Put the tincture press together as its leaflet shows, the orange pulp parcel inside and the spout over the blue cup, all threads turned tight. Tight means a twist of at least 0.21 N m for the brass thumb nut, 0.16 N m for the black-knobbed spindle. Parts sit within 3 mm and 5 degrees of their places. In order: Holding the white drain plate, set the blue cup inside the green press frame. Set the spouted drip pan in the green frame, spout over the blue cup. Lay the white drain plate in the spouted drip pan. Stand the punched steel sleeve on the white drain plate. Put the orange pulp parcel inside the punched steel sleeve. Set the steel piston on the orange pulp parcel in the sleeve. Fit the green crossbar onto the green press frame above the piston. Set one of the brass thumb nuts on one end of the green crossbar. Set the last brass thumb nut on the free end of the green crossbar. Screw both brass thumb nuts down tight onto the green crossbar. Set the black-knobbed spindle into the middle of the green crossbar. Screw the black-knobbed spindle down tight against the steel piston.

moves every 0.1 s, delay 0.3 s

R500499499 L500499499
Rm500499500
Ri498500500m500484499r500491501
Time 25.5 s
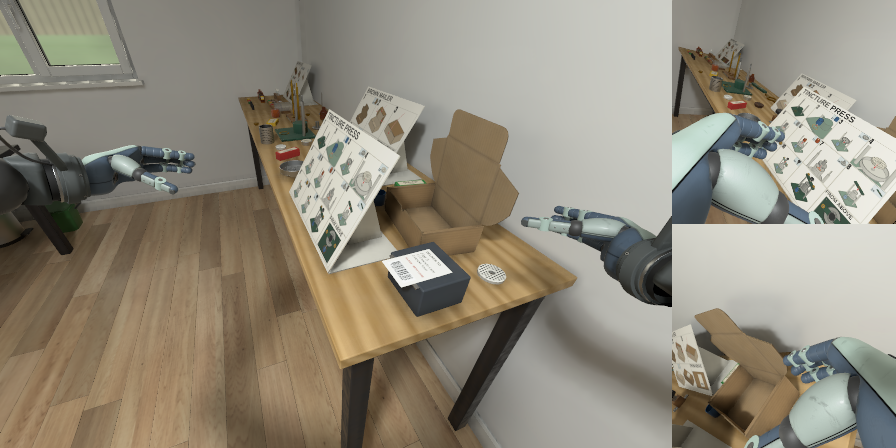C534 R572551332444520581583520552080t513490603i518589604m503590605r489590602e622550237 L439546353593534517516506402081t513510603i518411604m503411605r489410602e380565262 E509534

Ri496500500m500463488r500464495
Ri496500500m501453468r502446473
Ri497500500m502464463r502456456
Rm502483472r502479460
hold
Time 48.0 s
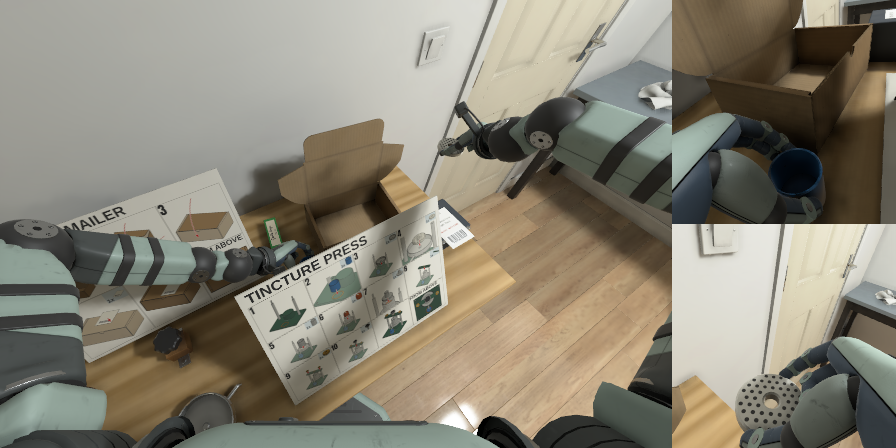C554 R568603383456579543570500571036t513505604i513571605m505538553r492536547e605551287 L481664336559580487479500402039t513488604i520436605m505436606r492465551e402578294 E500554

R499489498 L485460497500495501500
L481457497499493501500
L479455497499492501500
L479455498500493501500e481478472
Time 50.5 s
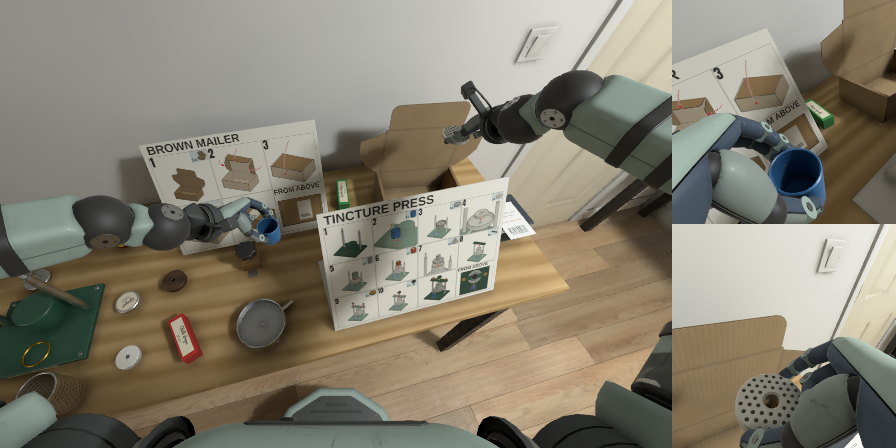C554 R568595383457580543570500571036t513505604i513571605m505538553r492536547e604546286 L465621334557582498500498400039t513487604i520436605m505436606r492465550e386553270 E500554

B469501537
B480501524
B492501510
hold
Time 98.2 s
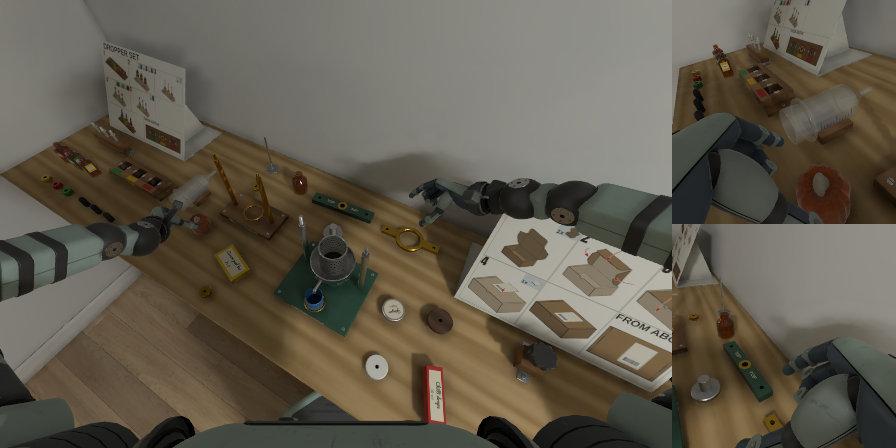C554 R547622352434575492488500599046t513499604i513580605m505536562r492534555e617559275 L397654365533580550583500445059t513510603i513415605m505462568r492466556e385571274 E500554

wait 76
L502506503t500493501i499502500
L505513506t500490501i499505500
L506515508i500504500
L506514508t500494500i500502499
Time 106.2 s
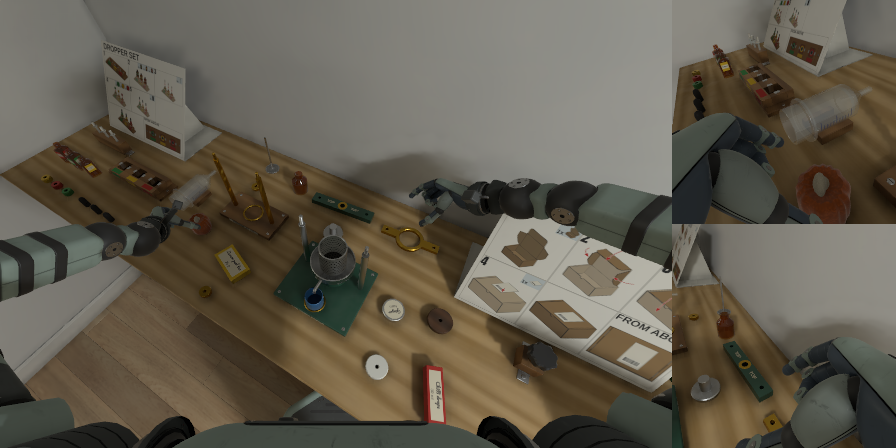C554 R547622352434575492488500599046t513499604i513580605m505536562r492534555e617559275 L397654365533580550583500445059t513511603i513415605m505463563r492466556e385571275 E500554

L505513506t500494500i500503498
L504510504t500491500i500503498
L502505501t500489500i500493498
Lt500488500i500489499
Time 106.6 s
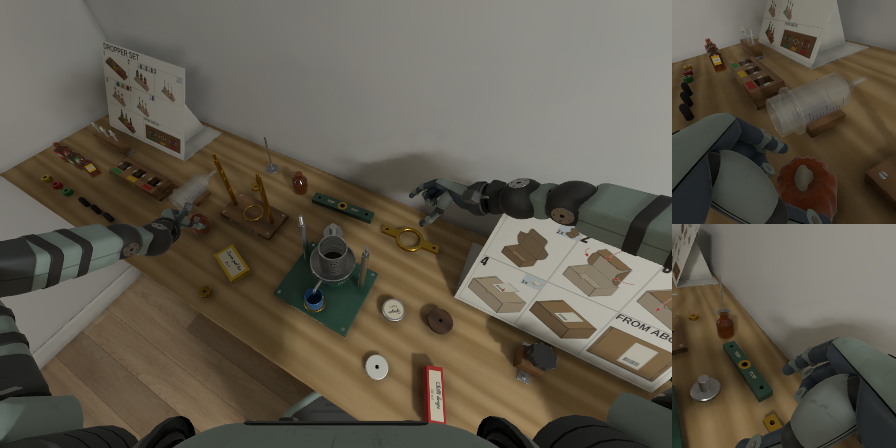C554 R547622352434575492488500599046t513499604i513580605m505536562r492534555e617559275 L400661368533580550583500445044t513500604i513424607m505463563r492466556e388574280 E500554

Lt500494500
Lt500499500i500509500m500500499
Lt500497500i500516501m500500497r500500498
Lt501494500i501518500
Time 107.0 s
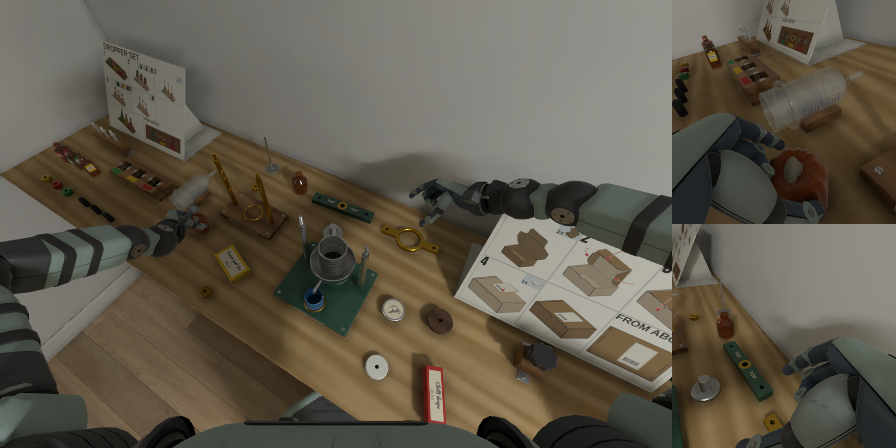C554 R547622352434575492488500599046t513499604i513580605m505536562r492534555e617559275 L400663369533580550583500445037t513489604i512416605m505463563r492466556e390575283 E500554

Lt501493500i501510500m500500497r500500497
Lt501490499i501510500m500500497
Lt500489499r500500498
Li500510499m500500497r500500498
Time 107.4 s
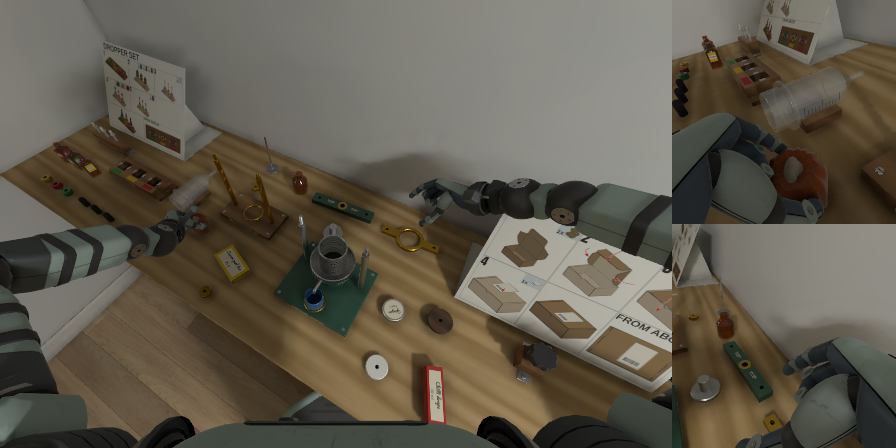C554 R547622352434575492488500599046t513499604i513580605m505536562r492534555e617559275 L400663369533580550583500445031t513489605i513427606m505463560r492466554e390575283 E500554

Lr500500498
Lm500500497r500500498
hold
Lm500500498r500500498
hold
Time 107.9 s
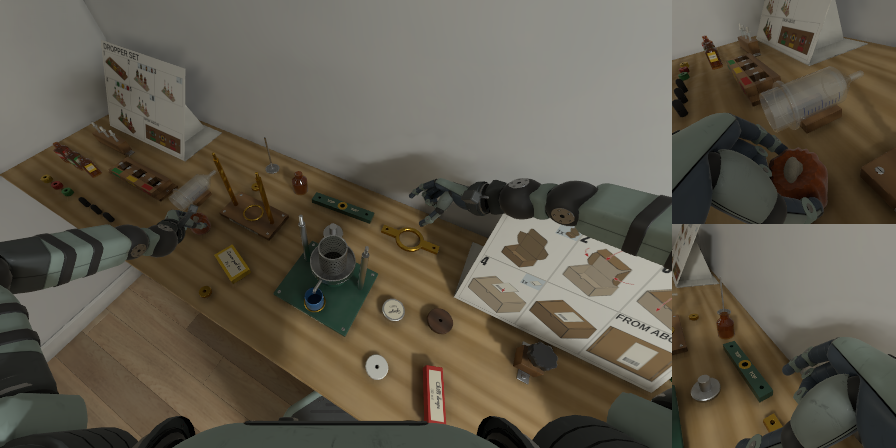C554 R547622352434575492488500599046t513499604i513580605m505536562r492534555e617559275 L400663369533580550583500445030t513488605i512428605m505463556r492466551e390575283 E500554

hold
L501487499t500489498m500499499r500499499
L503474499
L512467497500502500500
L524468494500504500500
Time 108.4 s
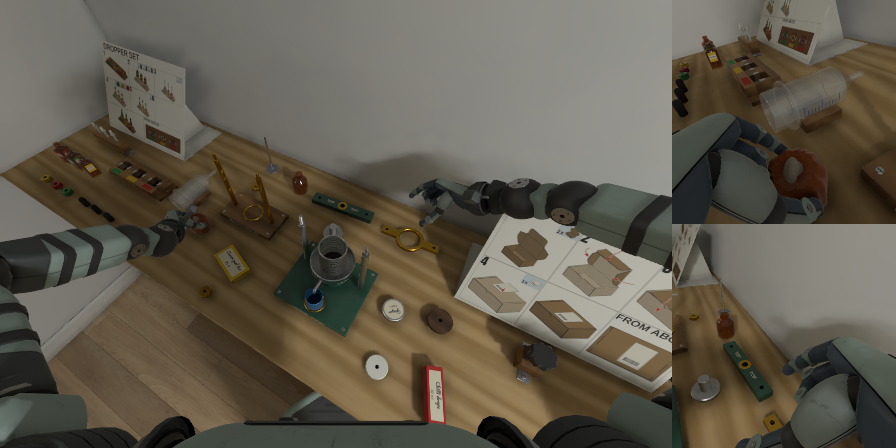C554 R547622352434575492488500599046t513499604i513580605m505536562r492534555e617559275 L400663369533580550583500445030t513488605i512428605m505463554r492466549e390575283 E500554

L536470492500506500500t501490499i501510500r500499499e497489495
L546473491500508499500
L549475490500509499500
L550475489500509500500
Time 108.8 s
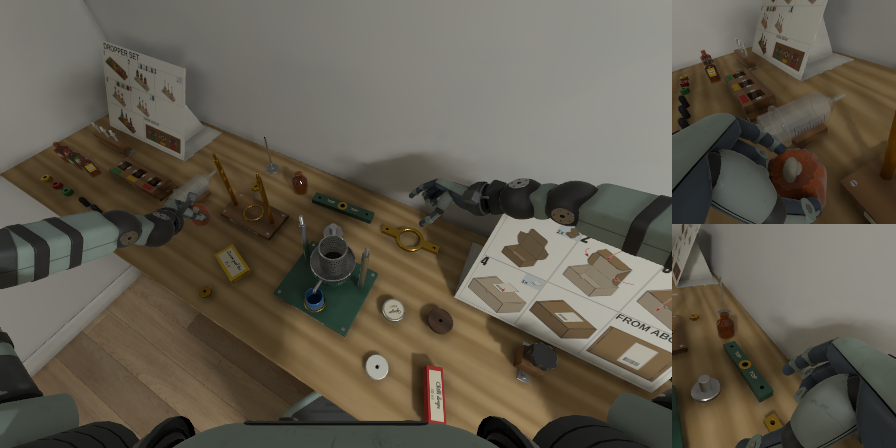C554 R547622352434575492488500599046t513499604i513580605m505536562r492534555e617559275 L408650368535580549581500442030t512488604i512427605m505462553r492465548e388569279 E500554

L550474489500509500500
L549475490500508500500
L549475490500508499500
L549475489499509499500
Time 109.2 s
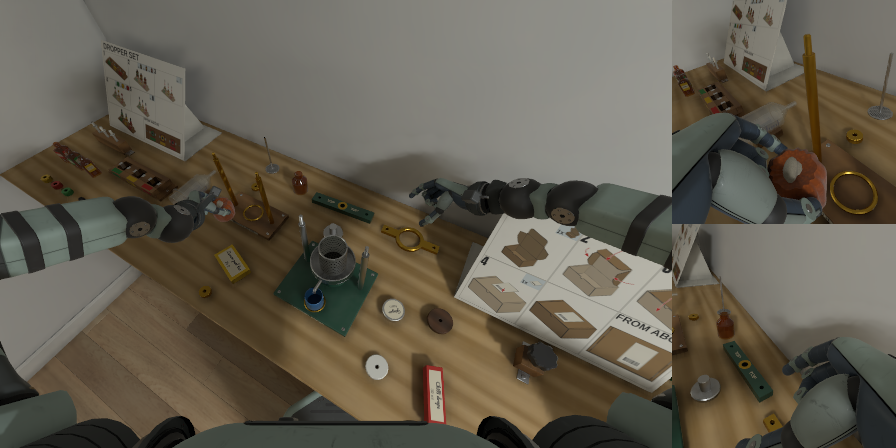C554 R547622352434575492488500599046t513499604i513580605m505536562r492534555e617559275 L429639364541580544573500431030t512488604i512427605m505462553r492464547e389564280 E500554

L549475489499509500500
L549475490500509500500e523485517
L549475490500508500500
L549475489500508499500
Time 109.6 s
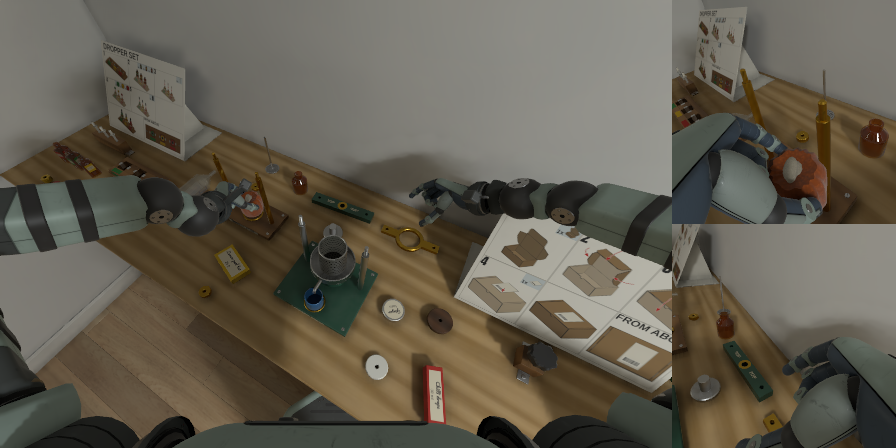C554 R547622352434575492488500599046t513499604i513580605m505536562r492534555e617559275 L450628360547580538563499423030t512488604i512427605m505462553r492464547e395556285 E500554

L549475489500509499500
L548476489500509500500
L548477488500509500500
L546481485500509499500e528489509
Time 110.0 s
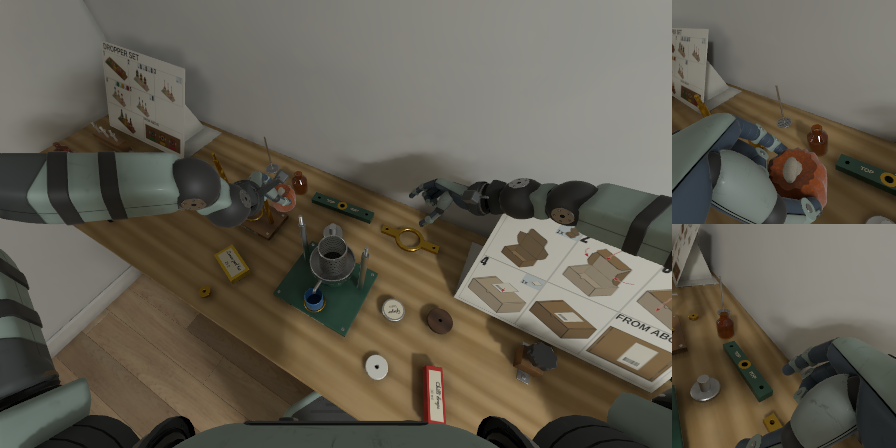C554 R547622352434575492488500599046t513499604i513580605m505536562r492534555e616559275 L472617356552579531553498415030t512488604i512427605m505462553r492464547e406548292 E500554

L536495478500509499500
L524511471500510499500
L511524467500509500500
L503531467500508500500
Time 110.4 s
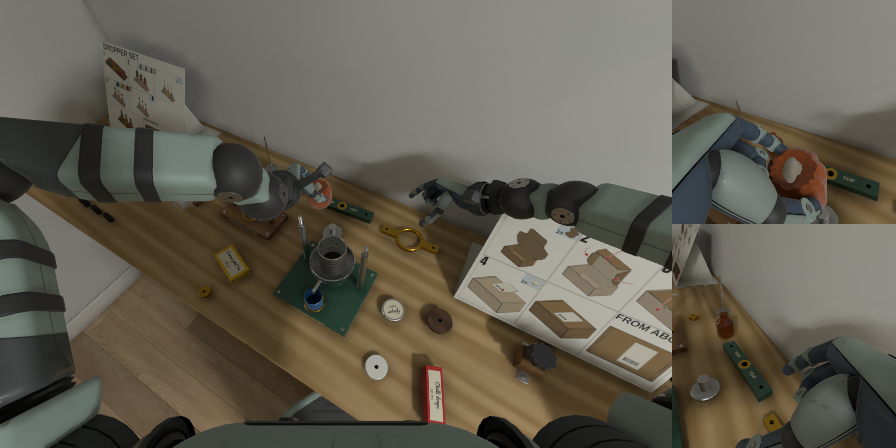C554 R547622352434575492488500599046t513499604i513580605m505536562r492534555e616559275 L493609350556579524541498409030t512488604i512427605m505462553r492464547e419541297 E500554

L499527473500506499500
L499518481500504499500
L499509490
hold
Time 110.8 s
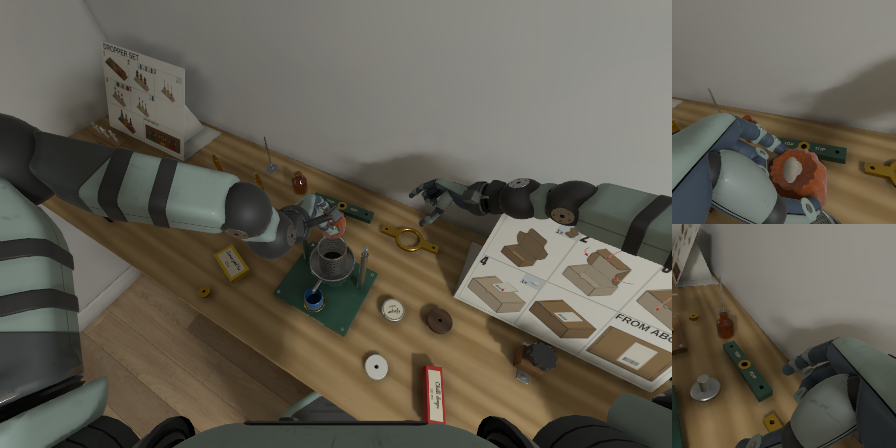C554 R547622352434575492488500599046t513499604i513580605m505536562r492534555e616559275 L498620337559579516529498404030t512488604i512427605m505462553r492464547e421545300 E500554

hold
hold
hold
hold
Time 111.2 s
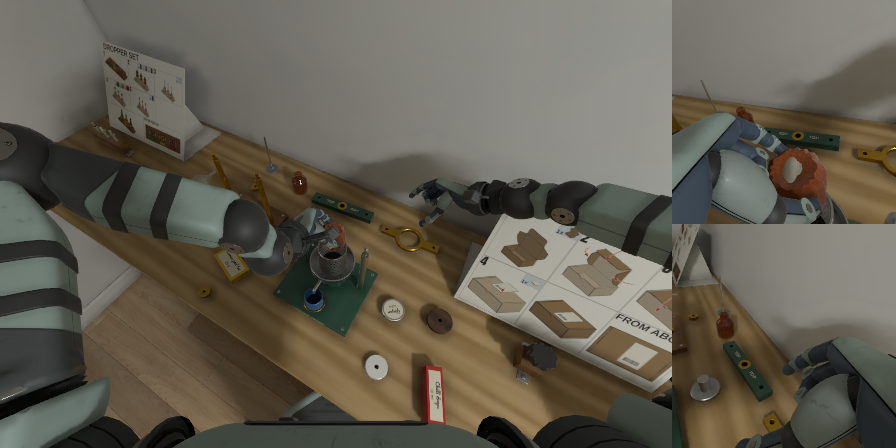C554 R547622352434575492488500599046t513499604i513580605m505536562r492534555e616559275 L498624334560579515527498404030t512488604i512427605m505462553r492464547e420548301 E500554

L498499498
hold
L498499499
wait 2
L499499498
L499502498
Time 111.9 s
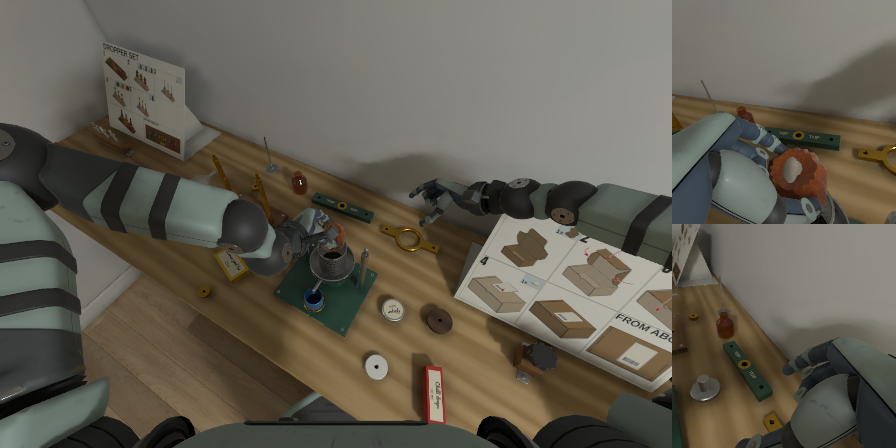C554 R547622352434575492488500599046t513499604i513580605m505536562r492534555e616559275 L498624334560579515527498404030t512488604i512427605m505462553r492464547e420548300 E500554

L499507497499500500500
L499511497e499513504
L499511498
L499512498
L499514498
